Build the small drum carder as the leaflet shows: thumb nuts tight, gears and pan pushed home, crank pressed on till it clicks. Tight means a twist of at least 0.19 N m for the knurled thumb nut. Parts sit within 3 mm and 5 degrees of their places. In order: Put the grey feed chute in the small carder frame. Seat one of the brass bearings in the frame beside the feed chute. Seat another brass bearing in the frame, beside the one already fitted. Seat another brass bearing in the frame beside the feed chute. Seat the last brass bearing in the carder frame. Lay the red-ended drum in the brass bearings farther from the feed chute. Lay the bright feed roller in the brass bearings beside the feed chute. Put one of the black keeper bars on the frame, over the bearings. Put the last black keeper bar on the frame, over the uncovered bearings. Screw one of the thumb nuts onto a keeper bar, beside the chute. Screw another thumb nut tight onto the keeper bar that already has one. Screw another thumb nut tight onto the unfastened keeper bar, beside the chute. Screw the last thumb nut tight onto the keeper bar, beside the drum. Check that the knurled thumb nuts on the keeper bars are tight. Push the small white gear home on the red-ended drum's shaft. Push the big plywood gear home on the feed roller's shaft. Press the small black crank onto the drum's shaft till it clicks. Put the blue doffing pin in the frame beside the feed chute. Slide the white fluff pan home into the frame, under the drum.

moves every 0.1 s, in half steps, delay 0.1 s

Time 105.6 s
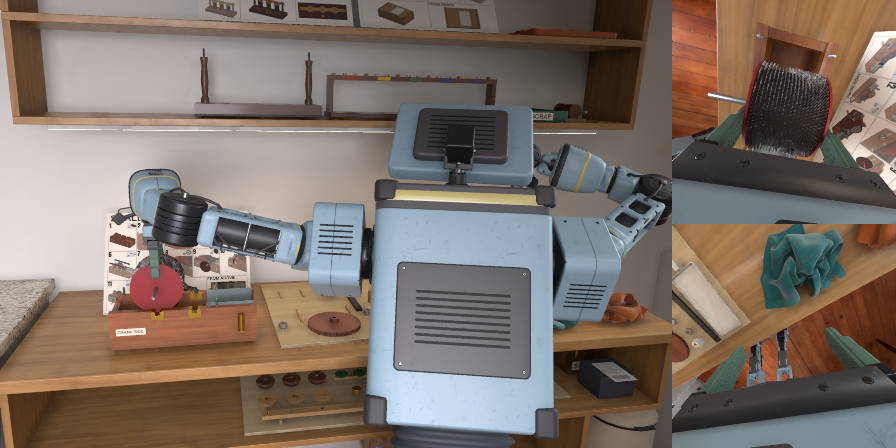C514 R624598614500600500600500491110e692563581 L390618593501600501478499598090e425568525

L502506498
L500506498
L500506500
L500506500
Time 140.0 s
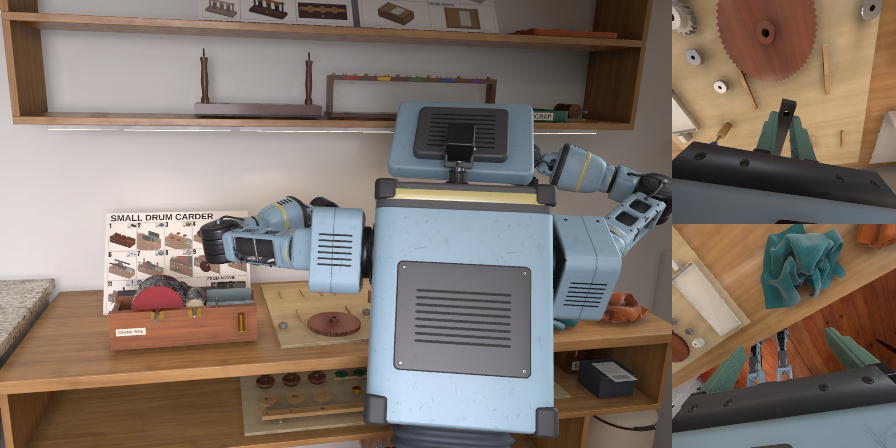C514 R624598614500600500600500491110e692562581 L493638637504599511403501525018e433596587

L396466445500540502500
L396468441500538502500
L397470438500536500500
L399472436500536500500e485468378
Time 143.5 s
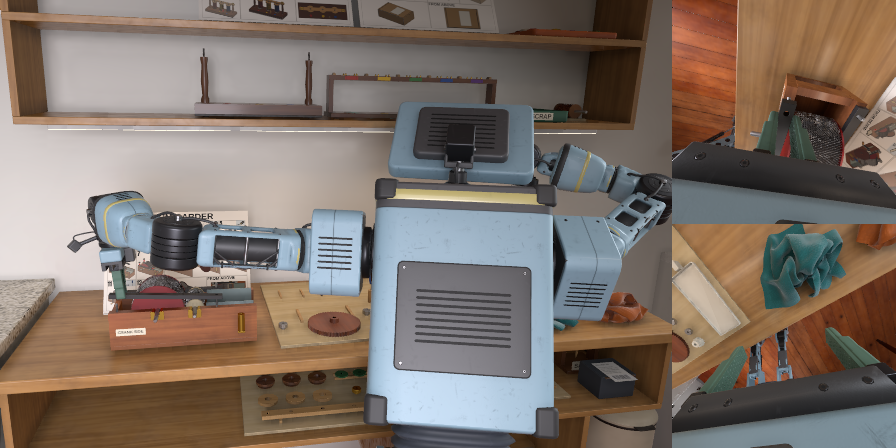C514 R624598614500600500600500491110e692562581 L374628573509600502478500598018e424579520

L499508504
L499506506
L499508506
L500508502
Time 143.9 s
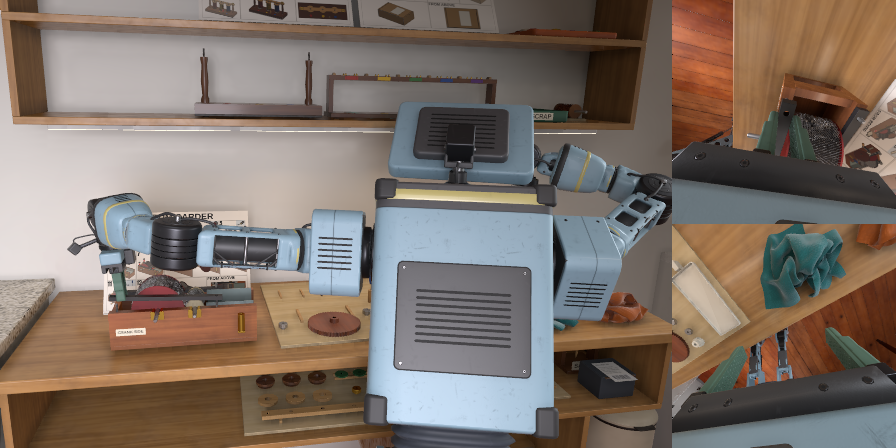C514 R624598614500600500600500491110e692562581 L374630574510600502478500598018e424579521

L500508498
L501508496502498498500
L500508498
L500510498500500498500
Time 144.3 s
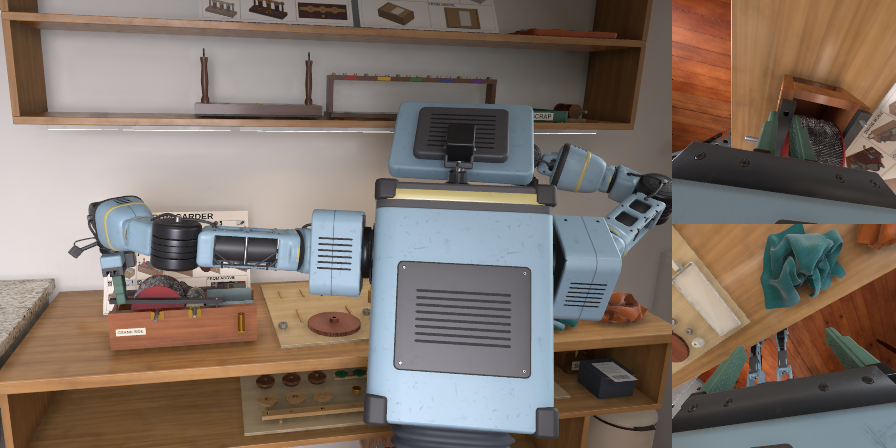C514 R624598614500600500600500491110e692562581 L374632575509600502478500598018e424580520

L500510500500500498500
L500510500500500498500
L500510500501500496500
L500510500
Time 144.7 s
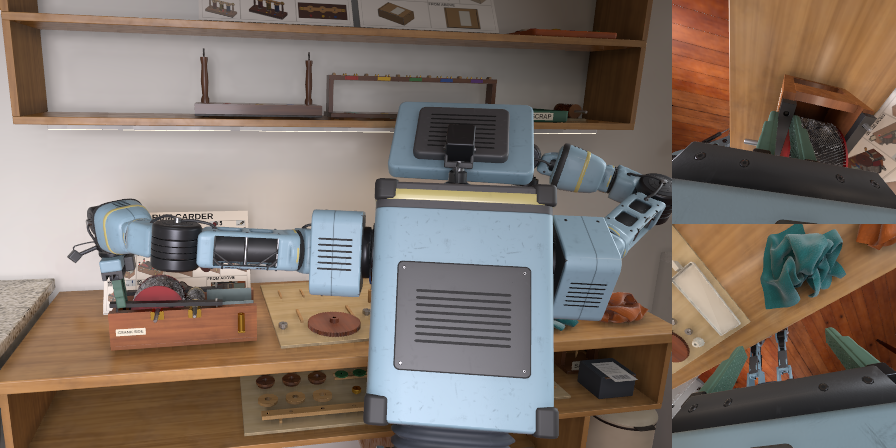C514 R624598614500600500600500491110e692562581 L374635574511599503478499597018e424580520

L500510500500500498500
L502510500500500498500
L502510500501500496500
L500510500
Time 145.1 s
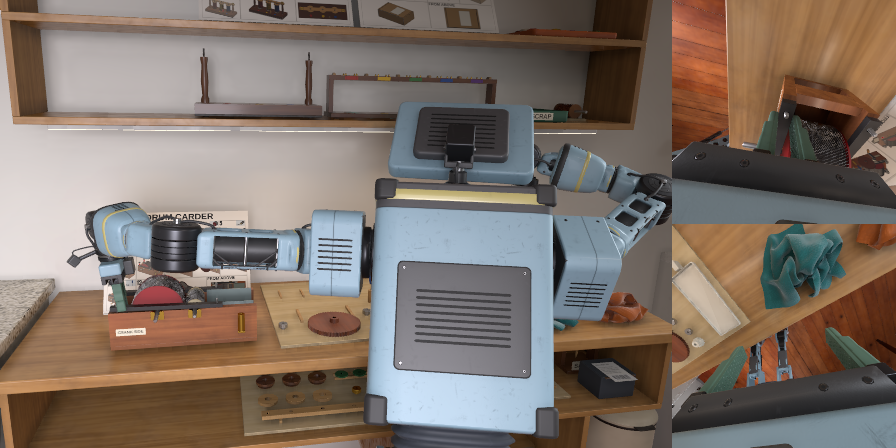C514 R624598614500600500600500491110e692562581 L374637574513599503478499597018e424581521

L500510500
L498512500500500500500
L500500500
hold
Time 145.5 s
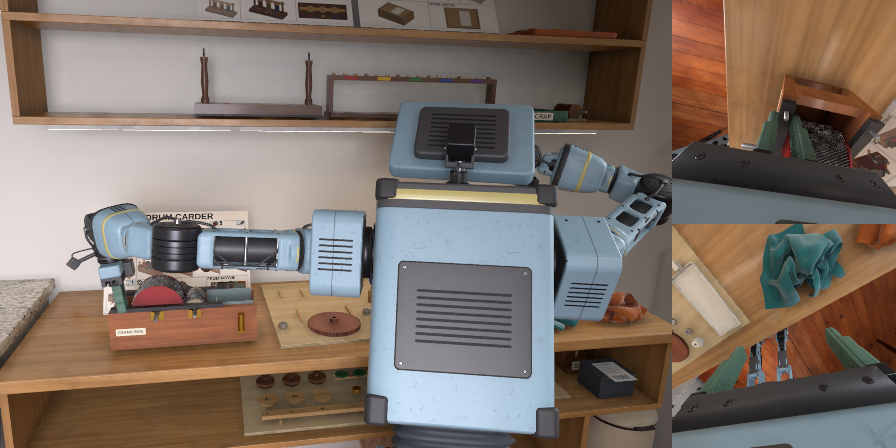C514 R625598614500600501600500491110e692562581 L374638574514599504478499597018e423581522

hold
hold
hold
hold
L500500500500500502515
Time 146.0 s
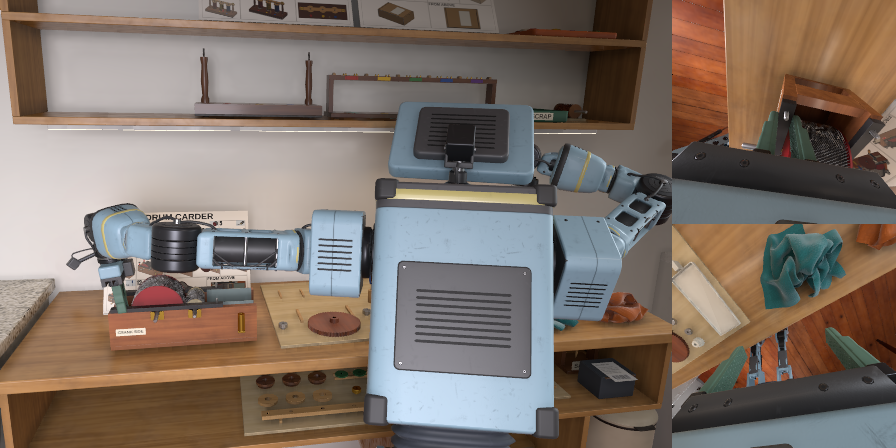C514 R624598614500600500600500491110e692562581 L374638574514599504478499597018e423581522

L500500500500500502512
hold
hold
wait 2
L498476500500498500500
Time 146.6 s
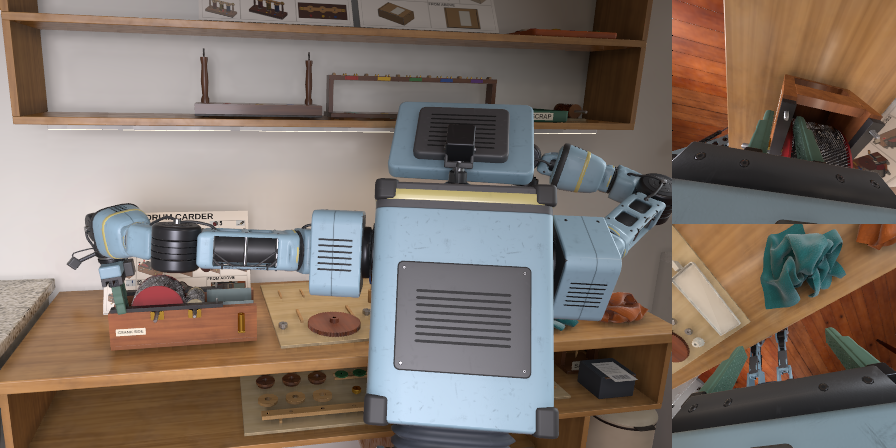C514 R624598614500600500600500491110e692562581 L374638574513599504478499597030e424581521

L500452500500494500500
L519436509500480500500
L541432519500466502500
L568438530500460502500
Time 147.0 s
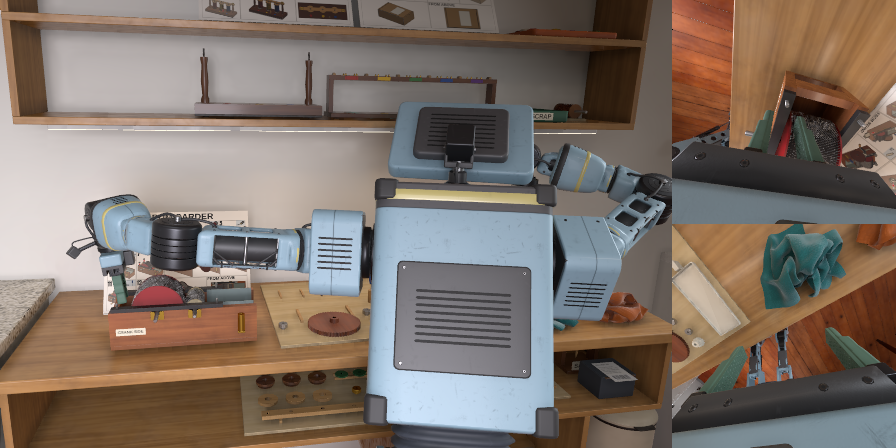C514 R624598614500600500600500491110e692562581 L375629575513599505471499596030e424579520

L587452537500462502500
L600468542500466502500
L608480545498466500500
L610492545498466500500e503496492
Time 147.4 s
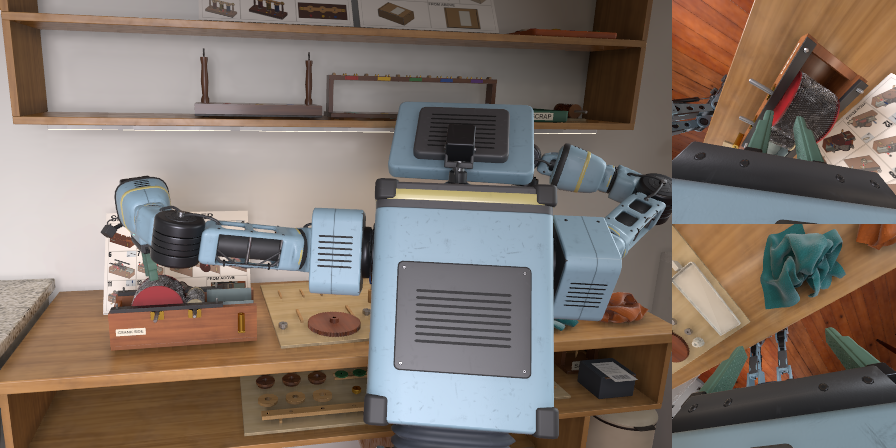C514 R624598614500600500600500491110e692562581 L390618581509599507448499585030e427575514

L612500546500466500508
L612506544500468500500
L613514542498468500500
L611520541500468498500e489504527
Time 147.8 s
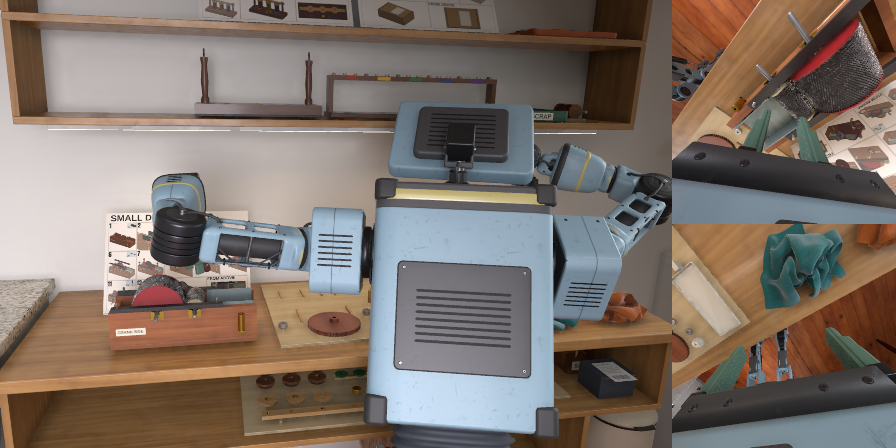C514 R624598614500600500600500491110e692562581 L417617592505600508426499567038e427573514

L607522541500468498500
L605524540498468500500
L603526538498468500500
L601528538498468498500
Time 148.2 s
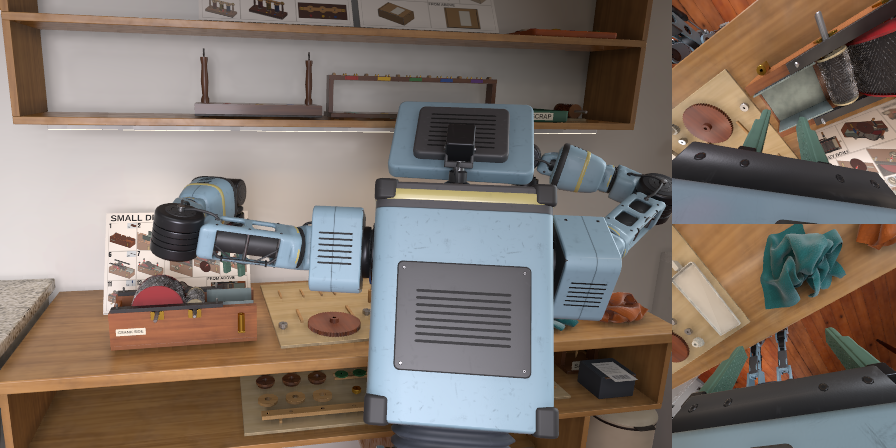C514 R624598614500600500600500491110e692562581 L440622601503600507412499547038e424573522

L597526537498468498500
L597526537498468500500
L597526535498468500500
L597526535498468500500
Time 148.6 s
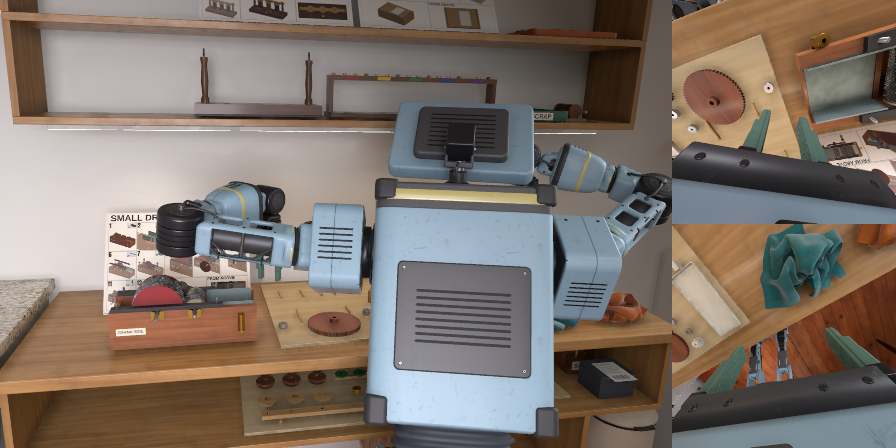C514 R624598614500600500600500491110e692562581 L462627609501600507403499524038e421578541

L599526537498466500500
L603526538498462498500
L605526540498460498500e548564632
L609526541498460500500e563556631
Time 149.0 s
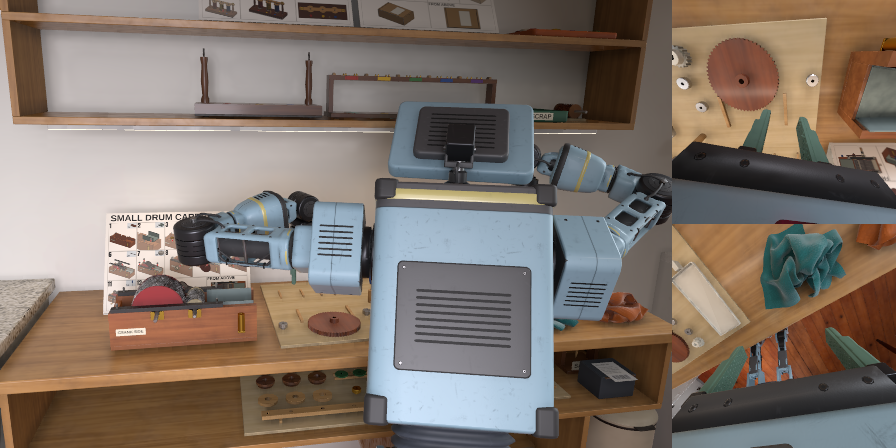C514 R624598614500600500600500491110e692562581 L484633617500600505400500498038e424592568

L609526541498458500500
L611530541498454500500
L607536541496452497500e583528594
L595544537498452498500e575518572
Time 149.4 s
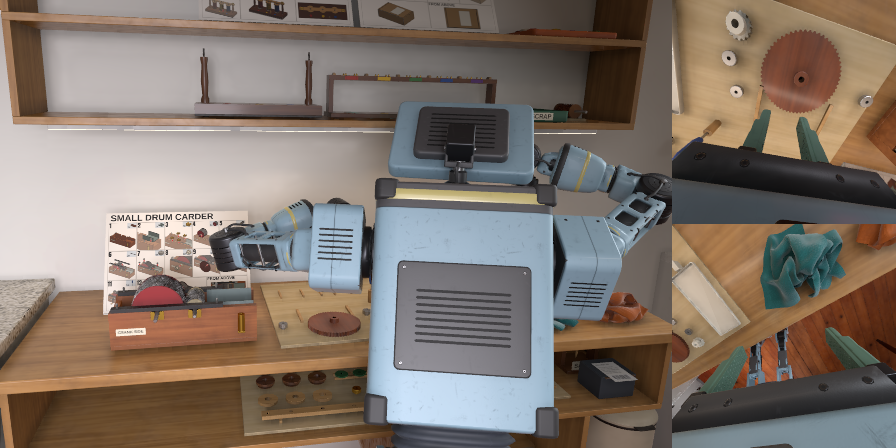C514 R624598614500600500600500491110e692562581 L507639627498600503406499466038e440604595

L580552530498452498500e564526552
L553552519498458498500
L527544511498470498500
L510526504500484498500
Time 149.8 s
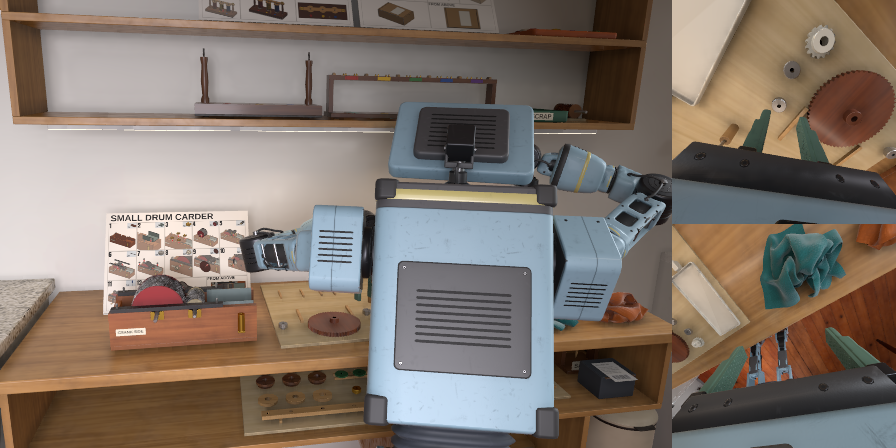C514 R625598614500600500600500491110e692562581 L525650634499600500423499436038e455609608

L502512500
L500504500500498498500
hold
hold
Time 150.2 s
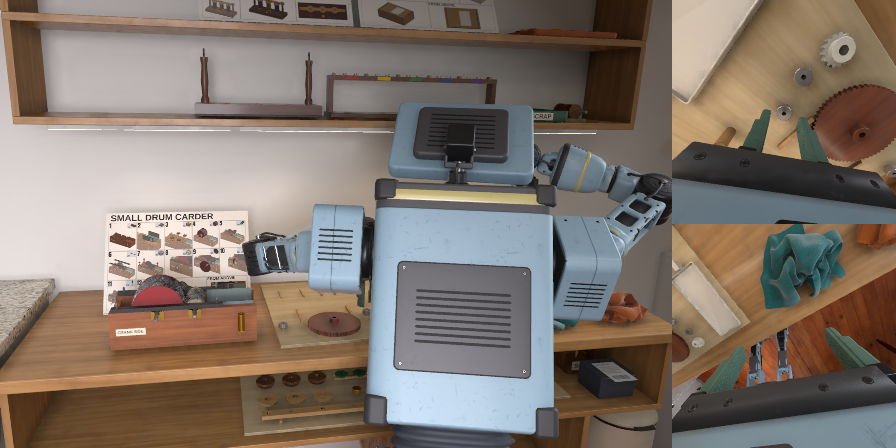C514 R624598614500600501600500491110e692562581 L526653634500600500428500431038e455612608

hold
L500514500500498500500
L502526498
L502532498500498502500
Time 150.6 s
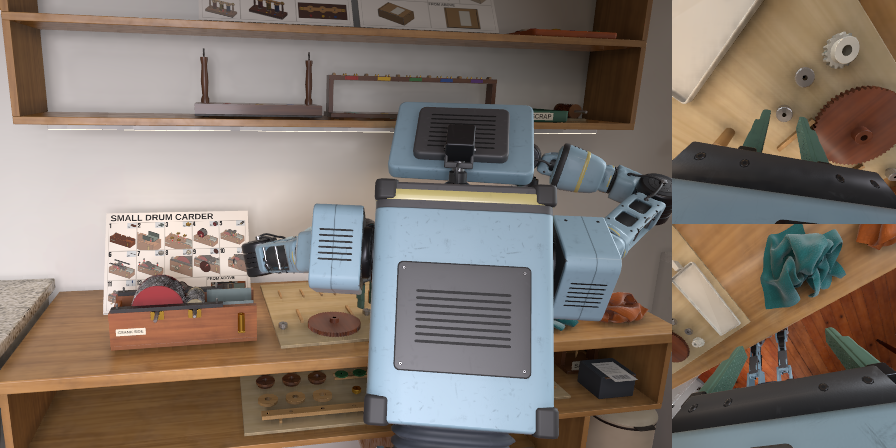C514 R624598614500600500600500491110e692562581 L526655634500600500429500430038e455612607

L502530498
L500518500
hold
hold
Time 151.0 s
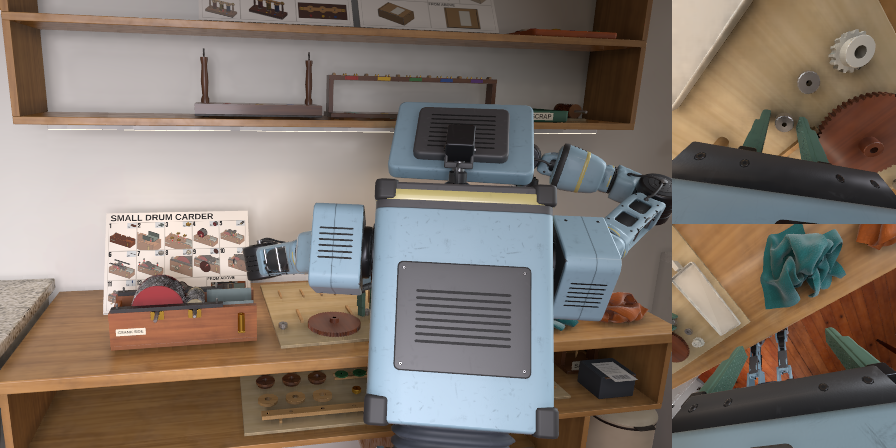C514 R624598614500600500600500491110e692562581 L526660634499600500429499429038e456615607

L500500500500500500463
hold
hold
hold
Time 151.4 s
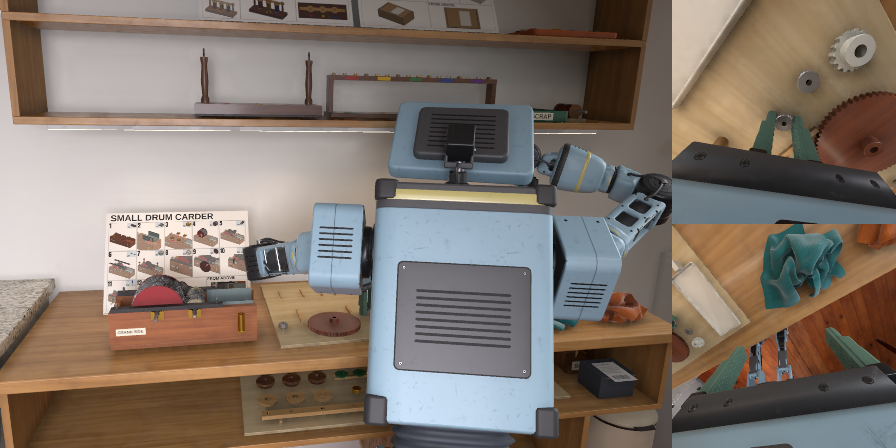C514 R624598614500600500600500491110e692562581 L526660634499600500429499429023e456615607

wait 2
L498478500500498500500
L490454500500494500500
L467434500500484498500
L442426496500472500500
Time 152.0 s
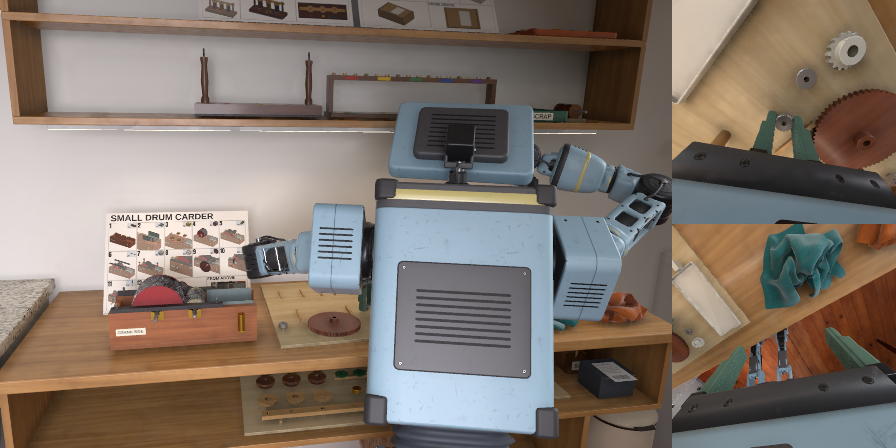C514 R624598614500600500600500491110e692562581 L525655634499600500431500428023e455613607

L420426494500462500500
L408432492500456500500e434452448
L400440489498454500500
L399444487498454500500
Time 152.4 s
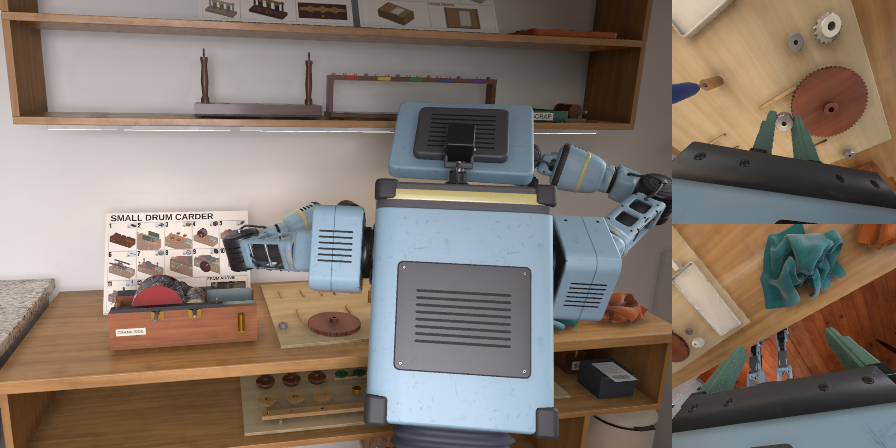C514 R624598614500600500600500491110e692562581 L509640633500600501452501412023e443604599

L395450484500456502500
L394454482500456502500
L390460479500456500500
L388466479500456500500
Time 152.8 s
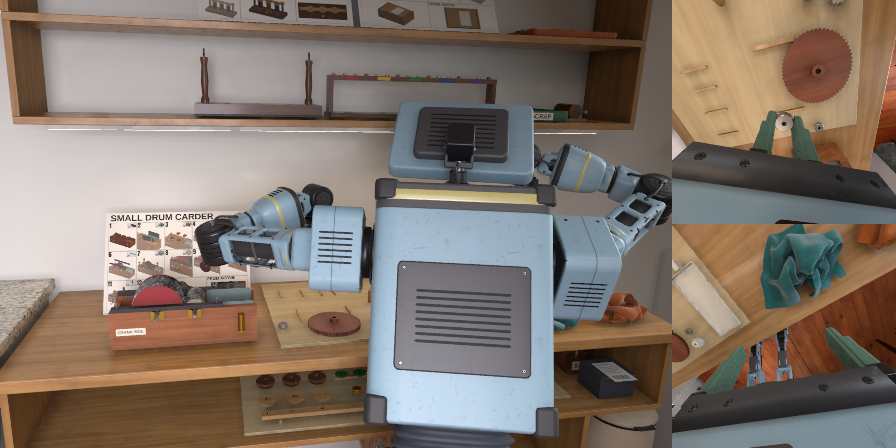C514 R624598614500600500600500491110e692562581 L486628629500600500485500401023e430595582

L388472479500454500500
L388478479500454500500
L384484476500454502500
L384490476500456502500
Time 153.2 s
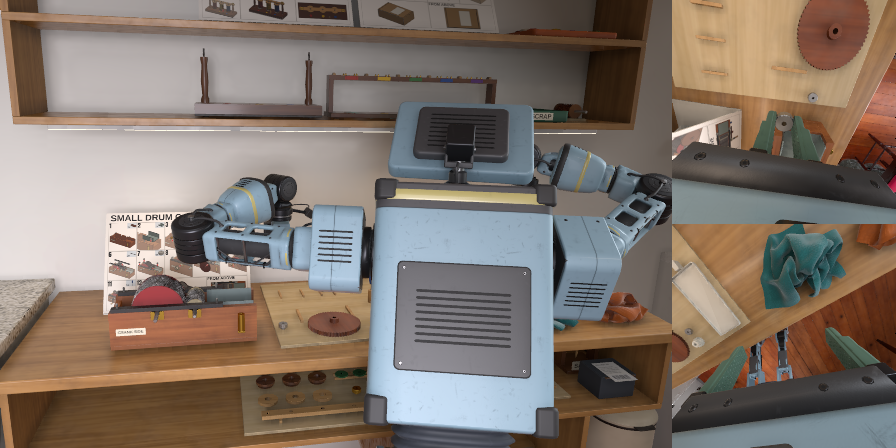C514 R624598614500600500600500491110e692562581 L462622624501600501520501402023e422587561

L384498476500454502500e494476428
L386506476500454500500e498482439
L396516478500458500500
L412526479500466502500
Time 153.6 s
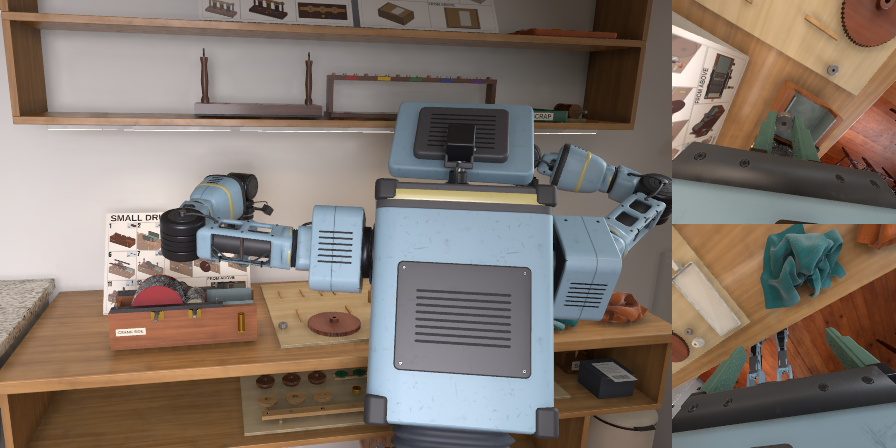C514 R624598614500600500600500491110e692562581 L437621618501600501552500415023e420581544

L442532486500478502500
L469532493502488502500
L488522498
L498510500500498500500
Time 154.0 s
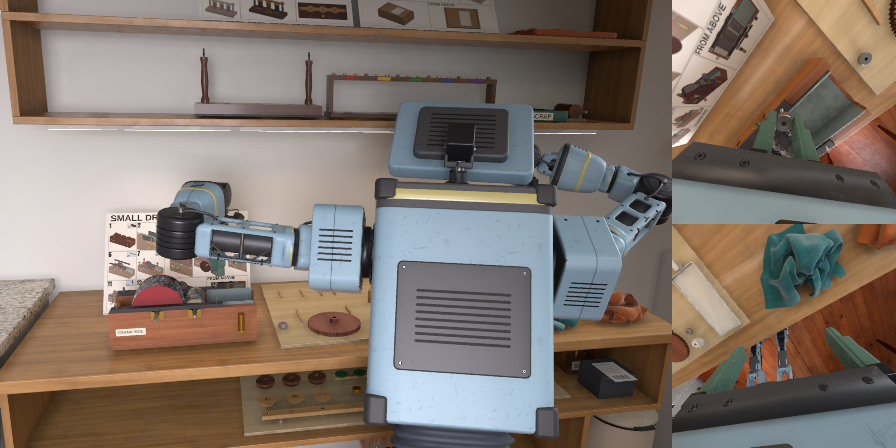C514 R624598614500600500600500491110e692562581 L423627615500600501567500426023e421578538

L500506500
hold
L500502500
hold
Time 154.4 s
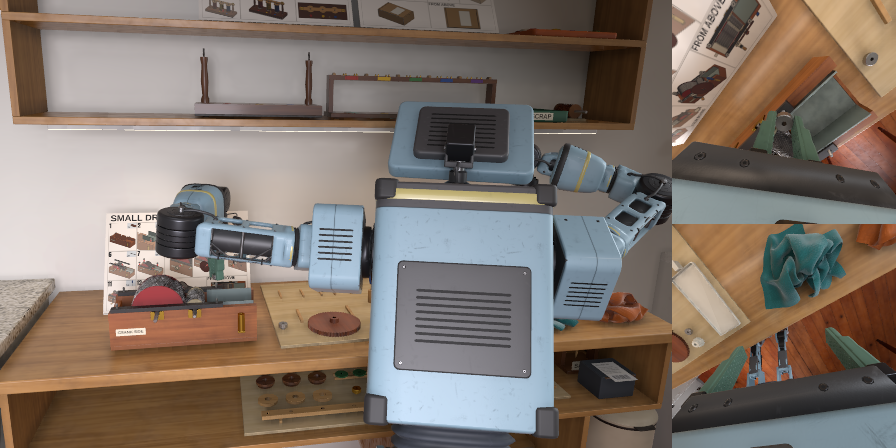C514 R624598614500600500600500491110e692562581 L422629615500600501568501427023e421578538

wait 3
L500502500
L498506500
L498510500
L500510500
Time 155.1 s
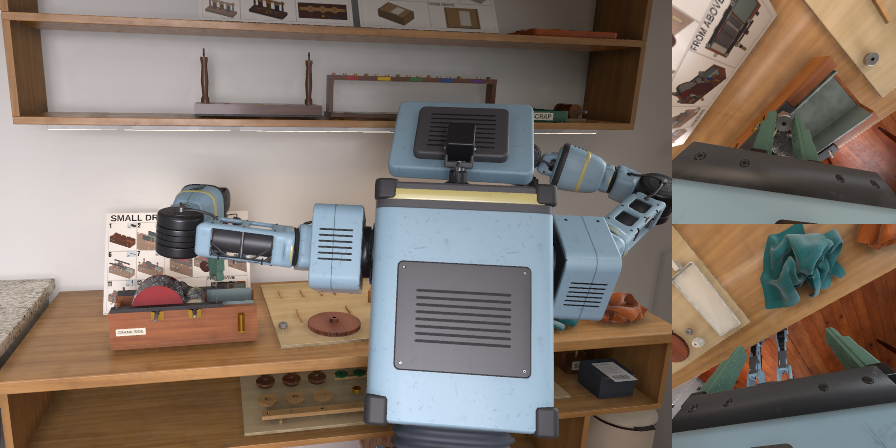C514 R624598614500600500600500491110e692562581 L422630615500600501568501427023e421578538

L500510500
L500510500
L500510498
L500510500
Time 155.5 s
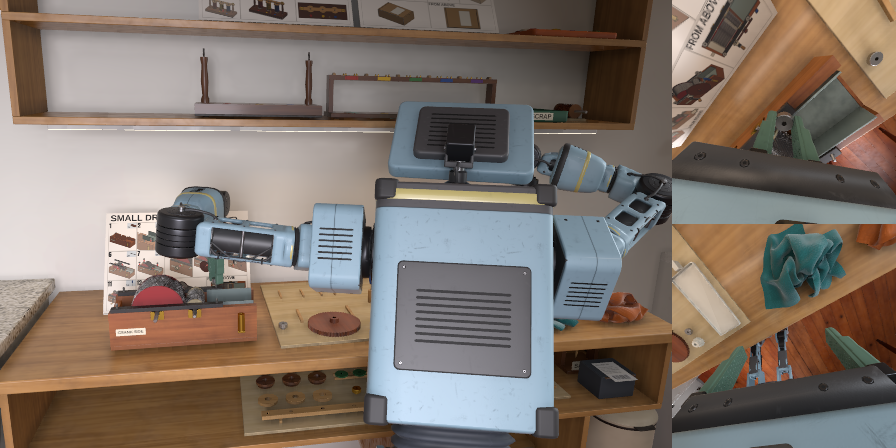C514 R624598614500600500600500491110e692562581 L422632615500600501568501427023e421578538

L500510500
L500510500
L502512498
L500500500
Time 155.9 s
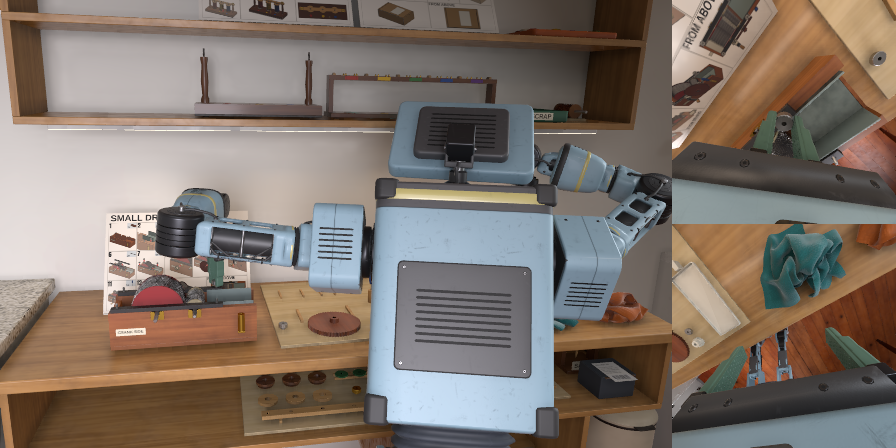C514 R624598614500600501600500491110e692562581 L422634615500600501568501427023e421578538

hold
hold
hold
hold
hold
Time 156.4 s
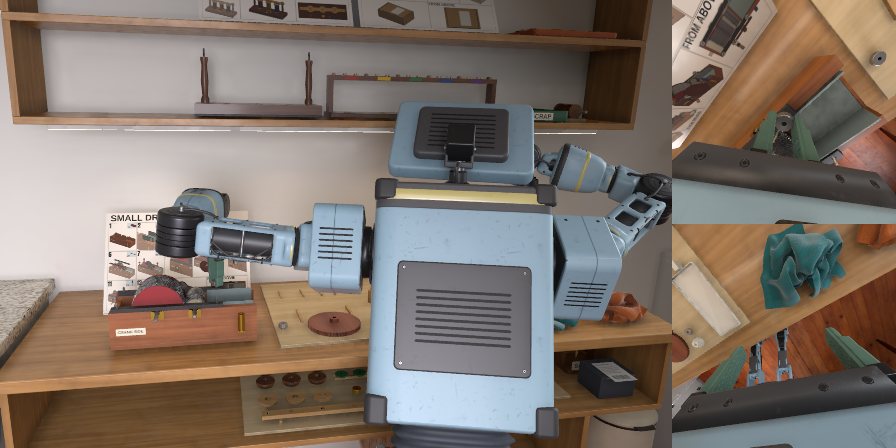C514 R624598614500600500600500491110e692562581 L422634615500600501568501427023e421578538

L502500500500546500500
L502500500498592500500
L502500500498608500500
L502500500500610500500
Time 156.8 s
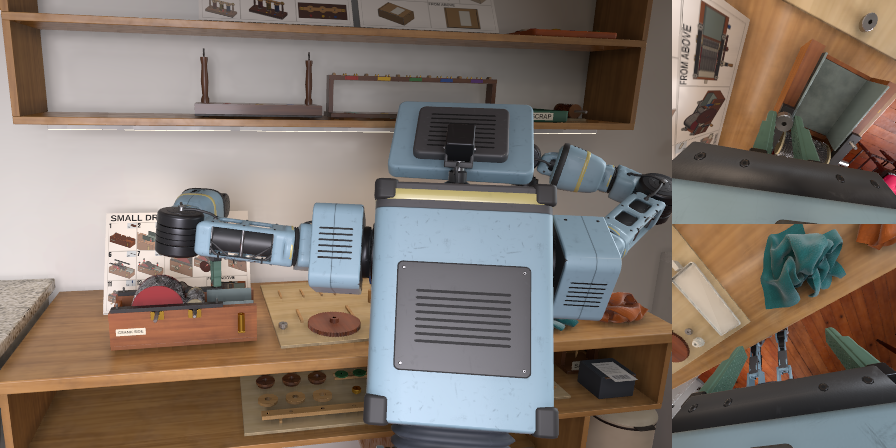C514 R624598614500600500600500491110e692562581 L422634615500600501540501408023e421578538

L502500500500612500500e500504502
L502500500500610502500
L502500500500608502500
L502500500500610502500e500504502
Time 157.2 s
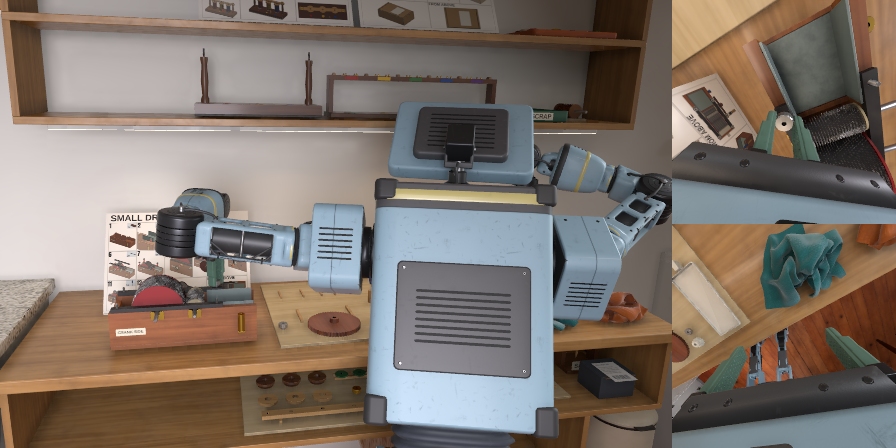C514 R624598614500600500600500491110e692562581 L422634615500600501450501414023e421578538

L502500500500610500500
L502500498498610500500
L502500498500610502500
L502500498500610502500e500506502
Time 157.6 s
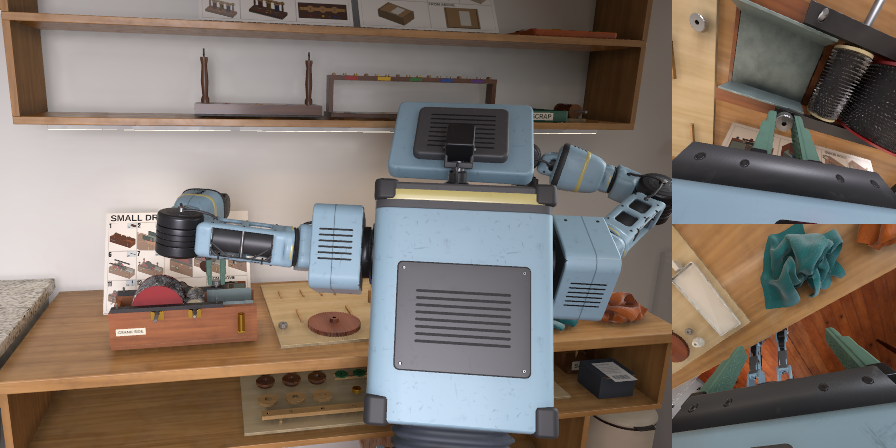C514 R624598614500600500600500491110e692562581 L422634615500600501402500479023e421578538

L502500498498608502500
L502500500500610502500
L502500498500610502500
L502500498500610502500
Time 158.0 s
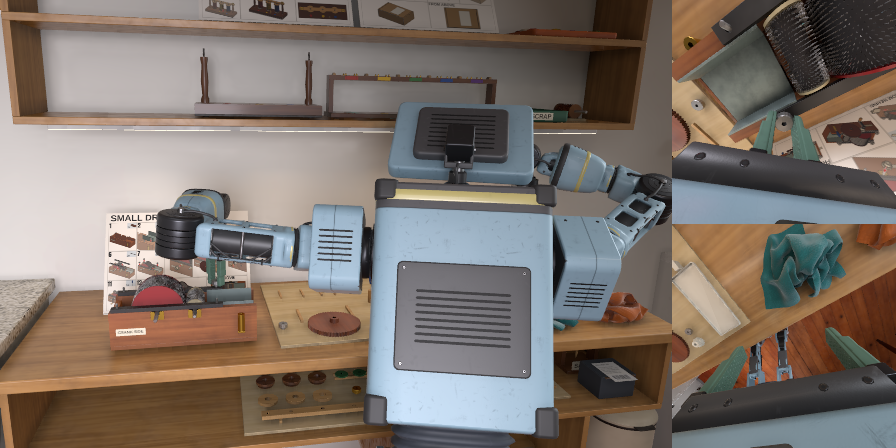C514 R624598614500600501600500491110e692562581 L422634615500600502418499558023e421579538

L502500498500610502500e498508498
L502500500500610502500
L502500500500610500500
L500500498500610500500
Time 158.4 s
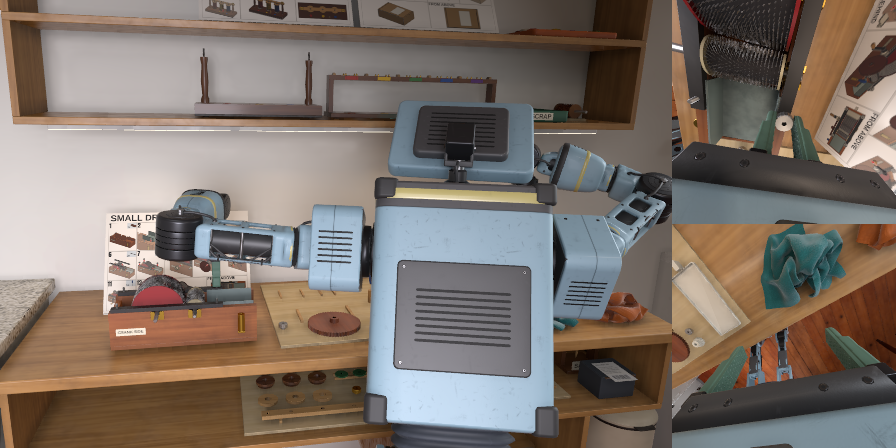C514 R624598614500600500600500491110e692562580 L422634615500600502488498599023e421580538

L500500498500610502500
L500500500500610502500
L500500500500610502500e500506500
L500500500500600500500
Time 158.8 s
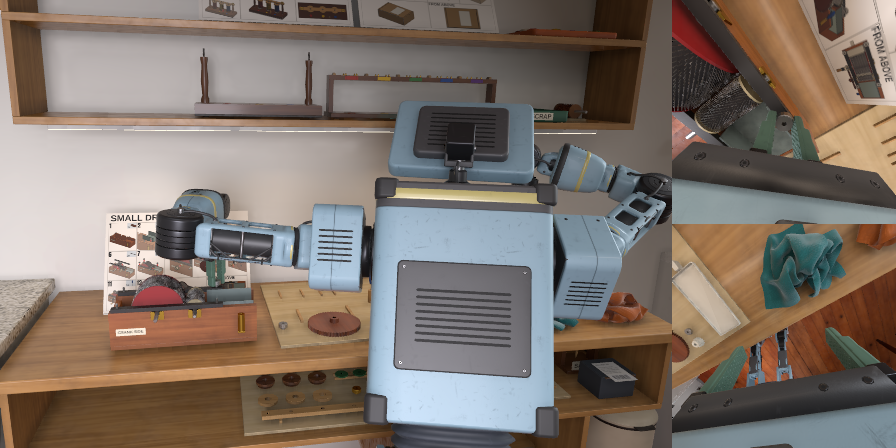C514 R624598614500600500600500491110e692562581 L422634615500600501565499576023e421579538

L502500500500562500500
L502500500500522500500
hold
hold
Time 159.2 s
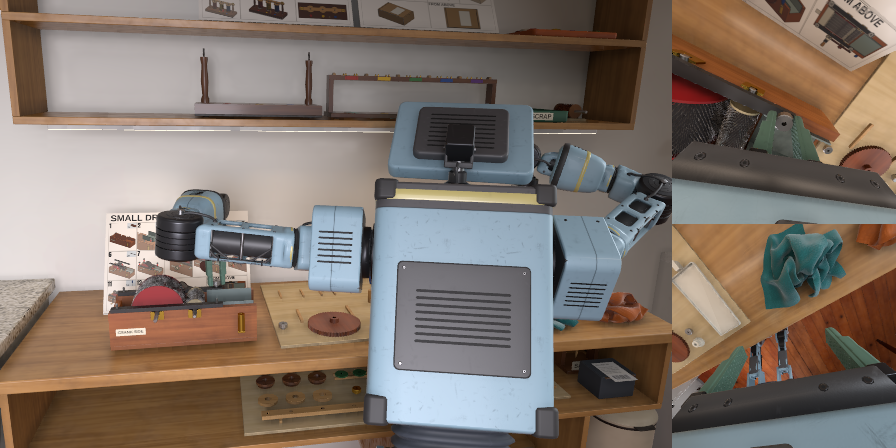C514 R624598614500600501600500491110e692562581 L422634615500600501589499546023e421580538

L502500500500500500515
L502500500500500500508
hold
hold
L498500500500492500500
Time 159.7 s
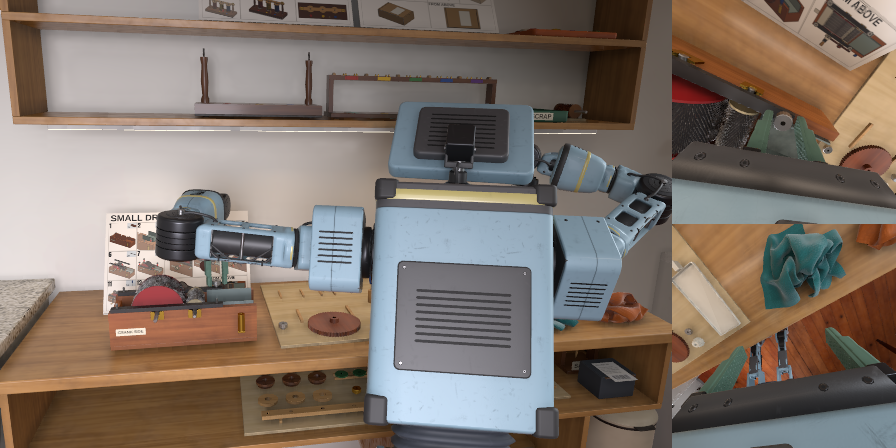C514 R624598614500600500600500491110e692562581 L423634615500600501589499545031e421580538

L498500500500454500500
L500500500500414500500
L500500500500396500500e500502502
L500500500500394500500
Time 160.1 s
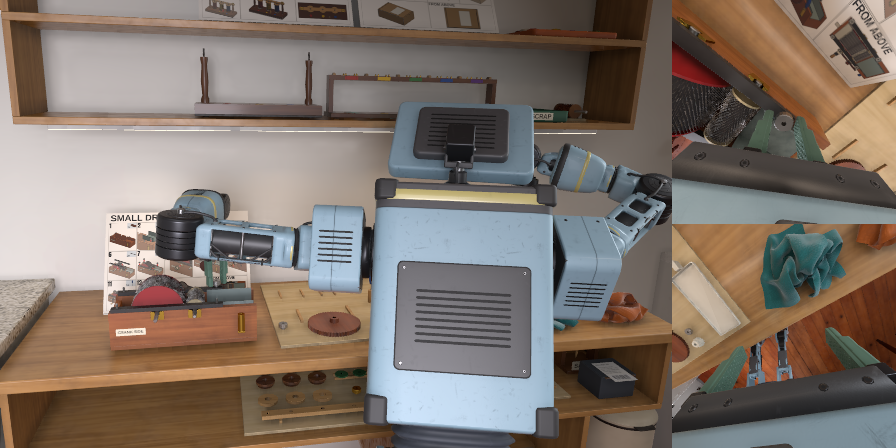C514 R624598614500600500600500491110e692562581 L422634615500600501576499565031e421579538

L500500500500394498500
L500500498500392498500
L500500500500392498500e500502500
L500500500498394500500
